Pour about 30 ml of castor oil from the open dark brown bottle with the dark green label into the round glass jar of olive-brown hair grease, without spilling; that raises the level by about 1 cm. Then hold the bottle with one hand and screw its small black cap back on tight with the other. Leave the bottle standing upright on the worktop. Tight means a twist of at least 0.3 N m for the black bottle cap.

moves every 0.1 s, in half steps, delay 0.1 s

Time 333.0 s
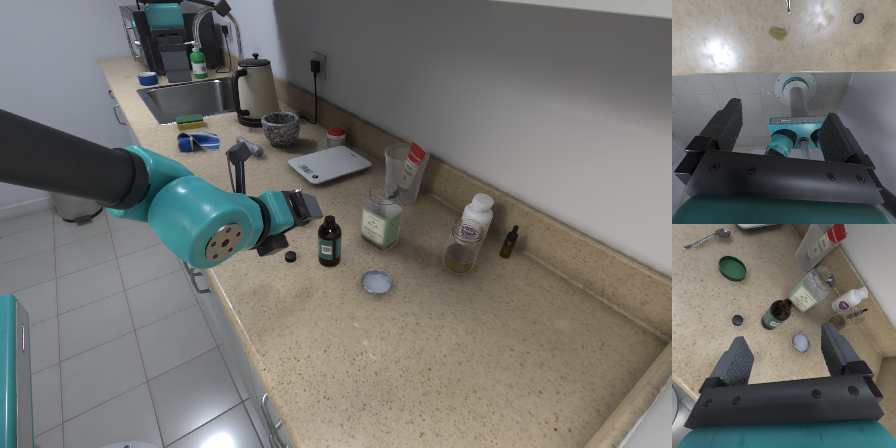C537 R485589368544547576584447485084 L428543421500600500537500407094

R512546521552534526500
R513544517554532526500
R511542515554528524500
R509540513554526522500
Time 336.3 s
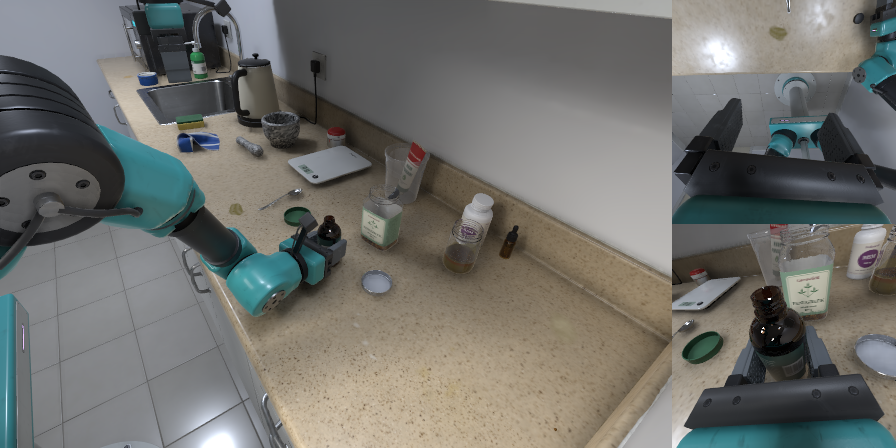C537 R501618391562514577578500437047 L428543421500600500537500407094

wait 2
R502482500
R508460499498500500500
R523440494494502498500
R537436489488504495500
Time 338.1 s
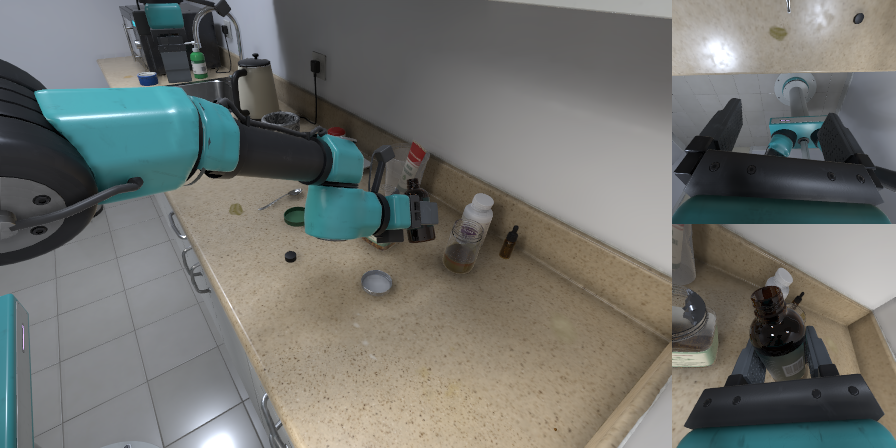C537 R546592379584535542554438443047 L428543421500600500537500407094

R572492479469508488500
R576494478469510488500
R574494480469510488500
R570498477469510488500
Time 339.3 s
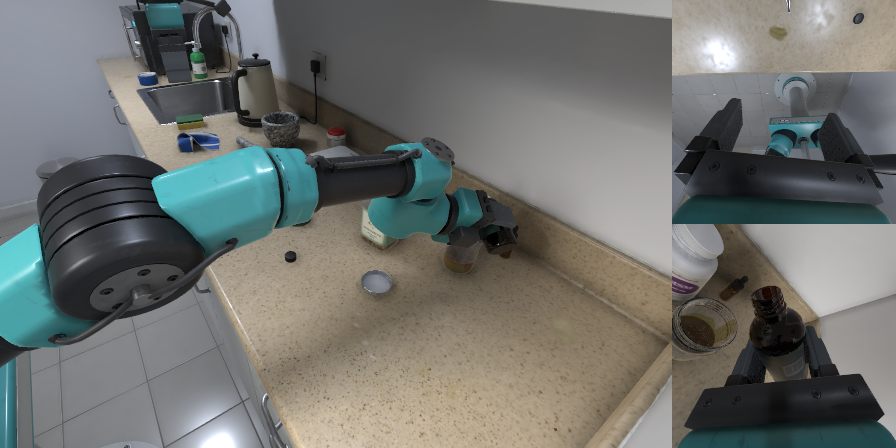C537 R573592371593532517536412470047 L428543421500600500537500407094

R500512500478502494500
R500512500478500496500
R500514500480500496500
R500512500480500496500
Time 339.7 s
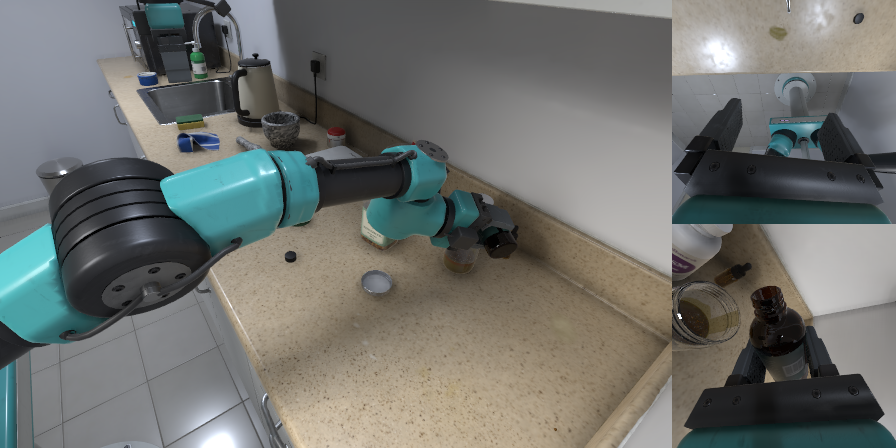C537 R574595371594531511533407485047 L428543421500600500537500407094

R500510500478500496500
R500504498480500496500
R500502498488500497500
hold
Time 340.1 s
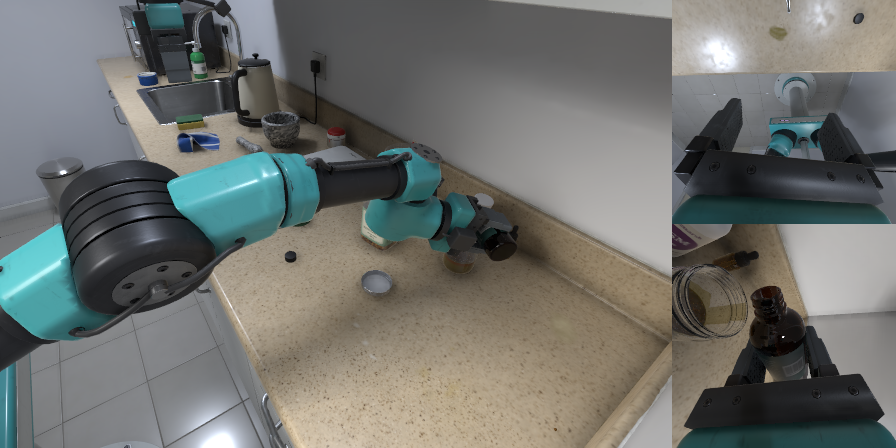C537 R574596371595530507530405497047 L428543421500600500537500407094

hold
hold
hold
hold
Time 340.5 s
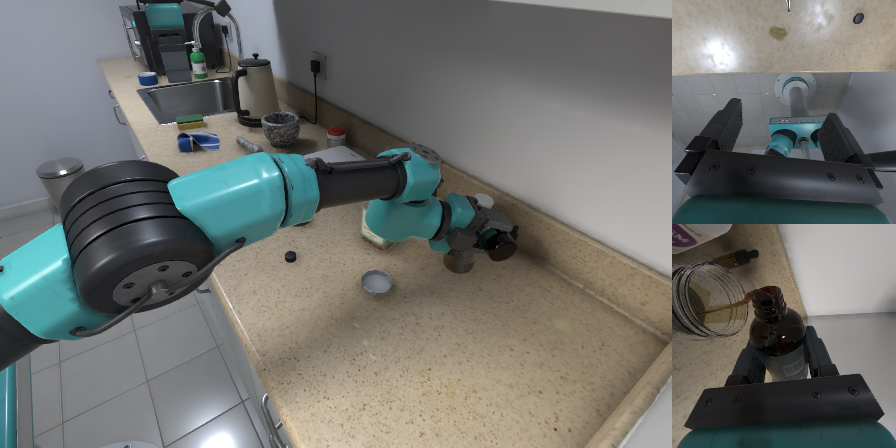C537 R574596371595530507530405497047 L428543421500600500537500407094

hold
hold
hold
hold
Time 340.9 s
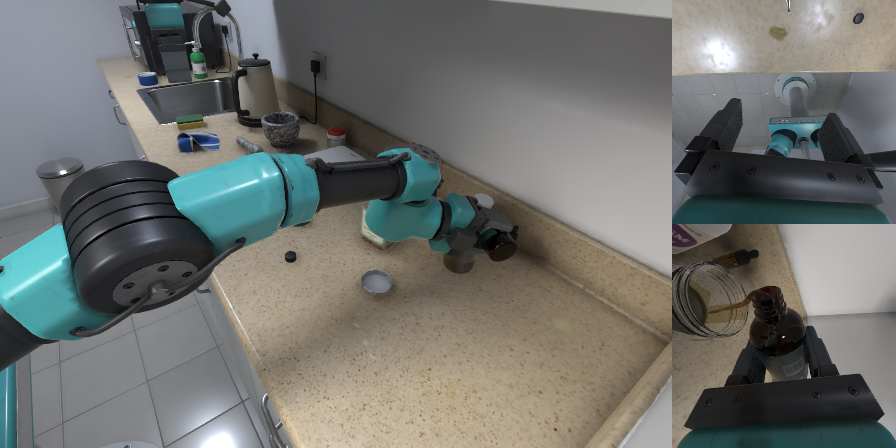C537 R574596371595530507530405497047 L428543421500600500537500407094

R500498500498500500500
R500498500496500500500
R500498500494500498500
R502498500
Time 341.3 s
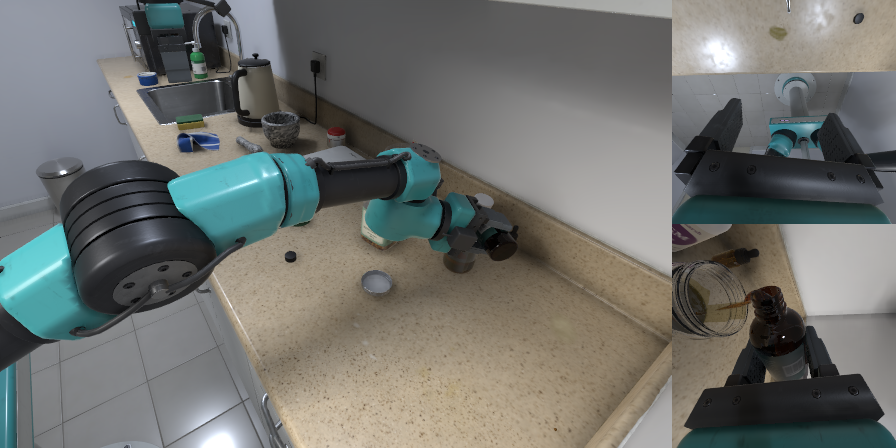C537 R574596371595529507529404500047 L428543421500600500537500407094

R500498500496502500500
R500496500496502500500
hold
hold
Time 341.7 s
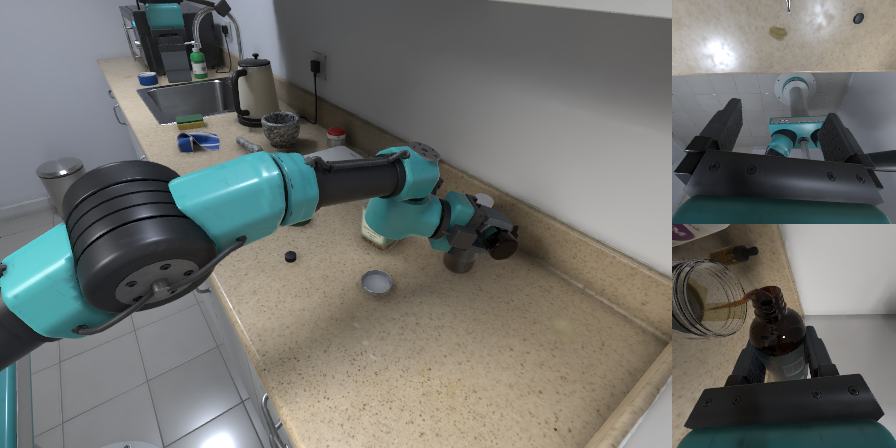C537 R574595371596529505529404502047 L428543421500600500537500407094

R500500500
hold
hold
hold
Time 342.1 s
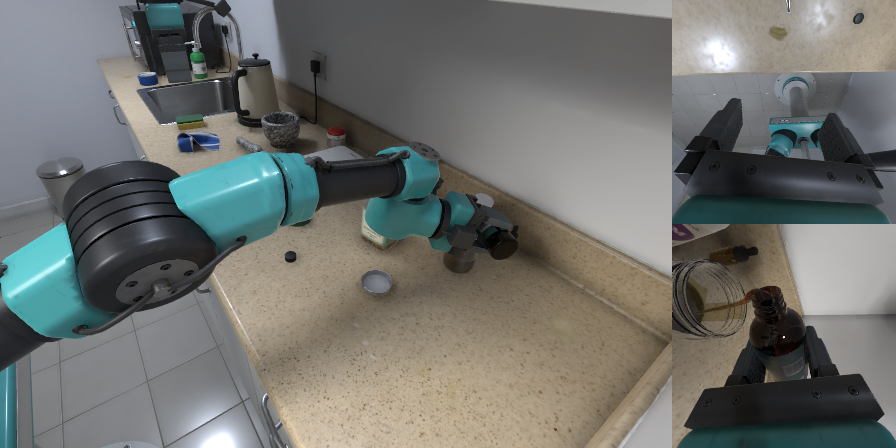C537 R574595371596529505529404502047 L428543421500600500537500407094

hold
hold
hold
hold
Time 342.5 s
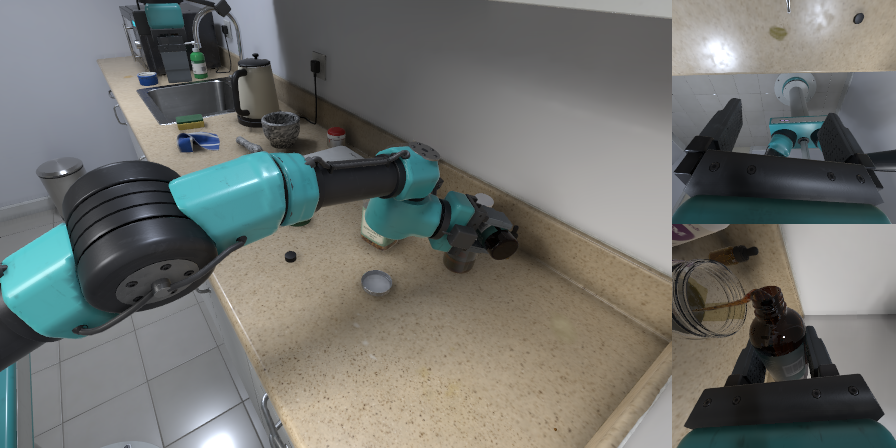C537 R574596371596529505529404502047 L428543421500600500537500407094

hold
R500498500498498500500
R500498500496498500500
R500496500496500500500
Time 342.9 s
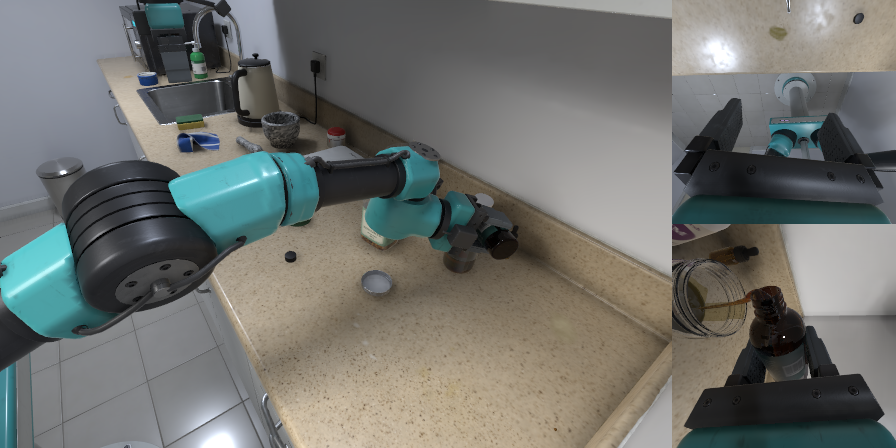C537 R574595371596529506529404503047 L428543421500600500537500407094

R500496500496500500500
R498496500496500498500
R498498500496500498500
hold
